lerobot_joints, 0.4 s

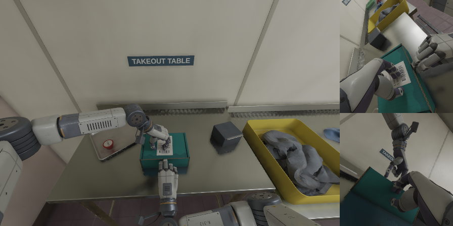R joints 31 19 -99 105 -70 -97 97, 437 11 53, 88 0 -47, 47 0 88, 15, tips 15 32 124, 23 61 125, 6 62 125, -10 40 66, -21 39 59. L joints 82 33 -96 98 91 -52 -20, 511 32 96, 0 12 -99, -15 98 12, 30, tips 16 -24 125, 24 -70 126, 6 -69 125, -10 -40 66, -21 -39 60. Torso joints 793. Camera 135 -4 615, 77 -3 -63, -4 -100 0
{"right_j1.pos": 31.5, "right_j2.pos": 19.3, "right_j3.pos": -99.2, "right_j4.pos": 105.4, "right_j5.pos": -70.0, "right_j6.pos": -96.7, "right_j7.pos": 96.9, "right_grip.pos": 15, "right_thumb_x.pos": 14.8, "right_thumb_y.pos": 31.8, "right_thumb_z.pos": 123.9, "right_index_x.pos": 23.4, "right_index_y.pos": 61.4, "right_index_z.pos": 125.0, "right_middle_x.pos": 6.2, "right_middle_y.pos": 61.9, "right_middle_z.pos": 124.7, "right_ring_x.pos": -9.9, "right_ring_y.pos": 40.1, "right_ring_z.pos": 65.9, "right_little_x.pos": -21.3, "right_little_y.pos": 38.6, "right_little_z.pos": 59.2, "left_j1.pos": 82.5, "left_j2.pos": 33.0, "left_j3.pos": -95.6, "left_j4.pos": 97.9, "left_j5.pos": 91.3, "left_j6.pos": -52.0, "left_j7.pos": -19.7, "left_grip.pos": 31, "left_thumb_x.pos": 15.7, "left_thumb_y.pos": -24.3, "left_thumb_z.pos": 124.9, "left_index_x.pos": 23.7, "left_index_y.pos": -69.5, "left_index_z.pos": 125.7, "left_middle_x.pos": 6.3, "left_middle_y.pos": -69.5, "left_middle_z.pos": 125.4, "left_ring_x.pos": -9.9, "left_ring_y.pos": -40.0, "left_ring_z.pos": 66.4, "left_little_x.pos": -21.4, "left_little_y.pos": -39.1, "left_little_z.pos": 60.1, "t1.pos": 792.7}

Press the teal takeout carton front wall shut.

{"right_j1.pos": 31.5, "right_j2.pos": 19.3, "right_j3.pos": -99.1, "right_j4.pos": 105.3, "right_j5.pos": -69.9, "right_j6.pos": -96.6, "right_j7.pos": 97.0, "right_grip.pos": 17, "right_thumb_x.pos": 14.9, "right_thumb_y.pos": 32.2, "right_thumb_z.pos": 124.1, "right_index_x.pos": 24.4, "right_index_y.pos": 64.4, "right_index_z.pos": 126.0, "right_middle_x.pos": 6.1, "right_middle_y.pos": 61.5, "right_middle_z.pos": 124.7, "right_ring_x.pos": -9.9, "right_ring_y.pos": 40.0, "right_ring_z.pos": 65.8, "right_little_x.pos": -20.8, "right_little_y.pos": 38.7, "right_little_z.pos": 58.7, "left_j1.pos": 82.4, "left_j2.pos": 34.1, "left_j3.pos": -96.2, "left_j4.pos": 101.4, "left_j5.pos": 89.2, "left_j6.pos": -51.8, "left_j7.pos": -16.7, "left_grip.pos": 32, "left_thumb_x.pos": 15.7, "left_thumb_y.pos": -24.0, "left_thumb_z.pos": 124.8, "left_index_x.pos": 24.3, "left_index_y.pos": -71.1, "left_index_z.pos": 126.1, "left_middle_x.pos": 6.6, "left_middle_y.pos": -69.7, "left_middle_z.pos": 125.2, "left_ring_x.pos": -9.9, "left_ring_y.pos": -39.8, "left_ring_z.pos": 66.6, "left_little_x.pos": -21.1, "left_little_y.pos": -39.1, "left_little_z.pos": 60.2, "t1.pos": 792.6}
